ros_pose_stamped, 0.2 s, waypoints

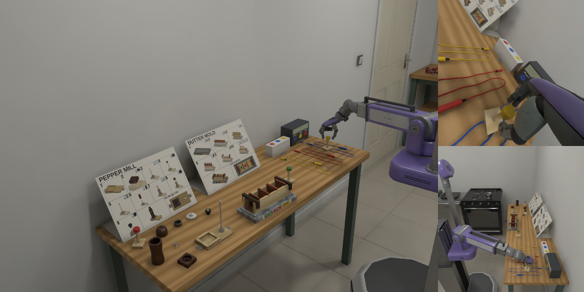R 631 -167 945, 0 0 -100, 92 40 0, 43, tips 15 19 122, 21 77 123, 4 76 123, -8 31 78, -18 32 71. Base. Camera -353 1833 1865, 63 -66 -40, -74 -67 -5
pose: {position: {x: 0.6310, y: -0.1667, z: 0.9451}, orientation: {x: 0.548, y: 0.836, z: 0.001, w: 0.001}}
gripper: {position: 0.0426}
thumb: {thumb_x: 0.0150, thumb_y: 0.0187, thumb_z: 0.1219}
index: {index_x: 0.0211, index_y: 0.0765, index_z: 0.1233}
middle: {middle_x: 0.0043, middle_y: 0.0760, middle_z: 0.1226}
ring: {ring_x: -0.0083, ring_y: 0.0312, ring_z: 0.0778}
little: {little_x: -0.0184, little_y: 0.0318, little_z: 0.0706}
base: {forward: 0.0000, left: 0.0000, turn_left: 0.000}

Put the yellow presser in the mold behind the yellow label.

pose: {position: {x: 0.6310, y: -0.1667, z: 0.9452}, orientation: {x: 0.549, y: 0.836, z: 0.001, w: 0.001}}
gripper: {position: 0.0220}
thumb: {thumb_x: 0.0150, thumb_y: 0.0327, thumb_z: 0.1219}
index: {index_x: 0.0211, index_y: 0.0706, index_z: 0.1233}
middle: {middle_x: 0.0043, middle_y: 0.0680, middle_z: 0.1236}
ring: {ring_x: -0.0083, ring_y: 0.0311, ring_z: 0.0774}
little: {little_x: -0.0181, little_y: 0.0320, little_z: 0.0710}
base: {forward: 0.0000, left: 0.0001, turn_left: 0.000}
